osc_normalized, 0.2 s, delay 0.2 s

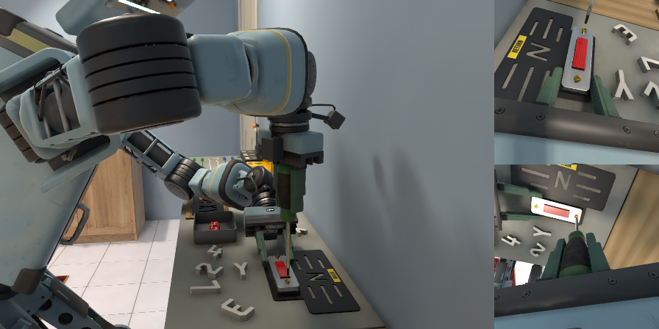R 446 -317 171, 2 1 -100, 34 -94 -1, 29. L 458 -214 20, -10 -86 -50, -99 12 -1, 42. Base. Camera 235 -927 381, 22 95 -22, 97 -23 -1

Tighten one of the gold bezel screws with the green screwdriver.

[0.000, -0.001, -0.042, 0.000, 0.001, -0.028, 1.00, 0.000, 0.000, 0.000, 0.000, 0.000, 0.000, 0.45, 0.000, 0.000, 0.000]
